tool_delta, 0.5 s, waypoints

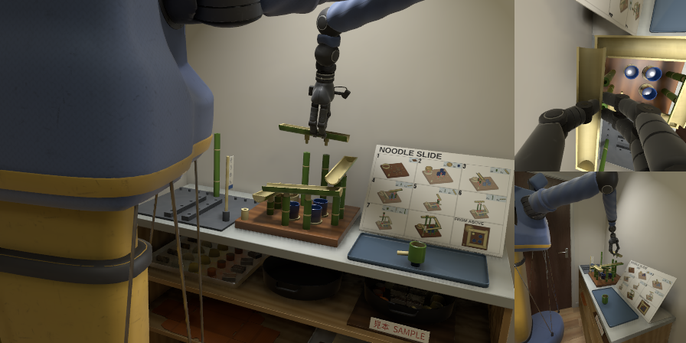R 224 235 1524, 2 97 25, -40 24 -88, 0, tips 0 -11 176, 15 11 178, -15 11 178. Base. Camera 1341, 1 24 97, 100 -3 0

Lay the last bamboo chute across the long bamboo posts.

R505502514501500500500t500515493i500490496m500488495 B500500500
